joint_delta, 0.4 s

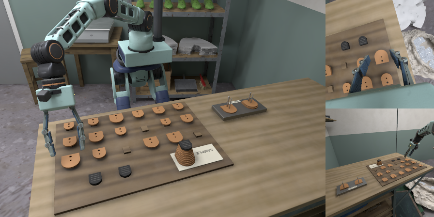R joints 40 63 6 44 12 54 -44, 691 -411 900, 42 1 -91, 1 -100 0, 72. Torso joints 313. Base. Camera 1287 -323 1407, -78 29 -56, 33 94 2

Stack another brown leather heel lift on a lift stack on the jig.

R502507501505501484496500
